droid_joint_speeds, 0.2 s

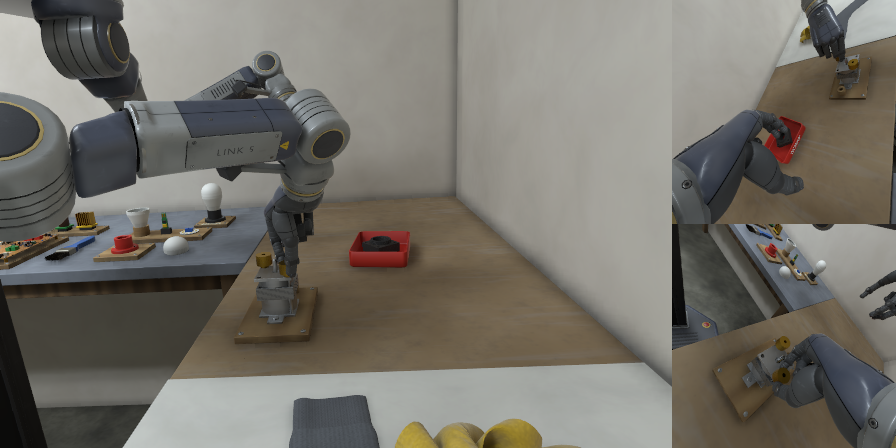R joints -19 61 -54 42 82 -84 -83, 416 178 97, 0 0 -100, -68 73 0, 8, tips 15 31 124, 16 65 124, 7 43 70, -9 40 61, -20 39 56. L joints 107 56 -60 92 85 -95 -52, 322 500 206, 0 0 -100, -88 48 0, 74, tips 15 -2 124, 24 -92 126, 6 -91 126, -10 -40 66, -21 -39 59. Torso joints 628. Base. Camera 692 -389 326, -31 91 -26, 95 30 -6

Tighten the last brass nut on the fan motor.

[0.19, -0.18, -0.01, 0.41, -0.17, 0.25, 0.59, 1.00, 0.000, 0.009, -0.004, 0.004, -0.006, 0.001, 0.000, 0.000, -0.009, 0.000, 0.000, -0.009, -0.003, 0.000, -0.007, 0.00, 0.00, 0.00, 0.00, 0.00, 0.00, 0.00, 0.23, 0.000, 0.000, 0.000, 0.000, 0.000, 0.000, 0.000, 0.000, 0.000, 0.000, 0.000, 0.000, 0.000, 0.000, 0.000, -0.001, 0.000, 0.000, 0.00]
